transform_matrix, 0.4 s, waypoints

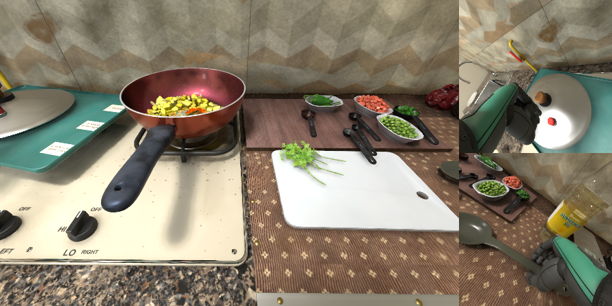R 494 -661 15, 0 12 -99, 100 1 0, 28, tips 15 25 124, 21 69 126, 4 68 125, -13 69 122, -28 71 109. L 617 517 196, -2 0 -100, -71 -70 2, 0, tips 21 -44 81, 18 -48 124, 6 -44 74, -10 -40 66, -22 -38 60. Base. Head 0 24. Camera 218 0 303, 76 0 -65, 0 -100 0
right matrix: -0.011 1.000 -0.002 0.494 0.993 0.011 0.121 -0.661 0.121 -0.001 -0.993 0.015; gripper: 0.028; thumb: 0.015 0.025 0.124; index: 0.021 0.069 0.126; middle: 0.004 0.068 0.125; ring: -0.013 0.069 0.122; little: -0.028 0.071 0.109
left matrix: 0.703 -0.710 -0.022 0.617 -0.711 -0.704 0.000 0.517 -0.016 0.016 -1.000 0.196; gripper: 0.000; thumb: 0.021 -0.044 0.081; index: 0.018 -0.048 0.124; middle: 0.006 -0.044 0.074; ring: -0.010 -0.040 0.066; little: -0.022 -0.038 0.060
base: 0.000 0.000 0.000
head: 0.001 0.420

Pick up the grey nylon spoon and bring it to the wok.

right matrix: -0.003 1.000 0.009 0.495 0.992 0.002 0.130 -0.661 0.130 0.010 -0.992 0.019; index: 0.021 0.068 0.126; little: -0.027 0.070 0.109
left thumb: 0.022 -0.045 0.081; index: 0.017 -0.047 0.124
base: 0.000 0.001 0.001
